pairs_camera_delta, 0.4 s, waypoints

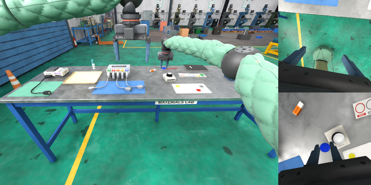R 203 -210 978, 3 70 72, 99 7 -11, 31. L -28 -140 490, 0 84 54, 99 7 -11, 110. Camera 471, 0 -84 -54

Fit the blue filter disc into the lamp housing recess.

R: position x=-5 y=-1 z=+12 rotation rx=+0.6 ry=+0.0 rz=+0.1 grip=-5 | L: position x=+0 y=+0 z=+0 rotation rx=+0.1 ry=+0.0 rz=+0.0
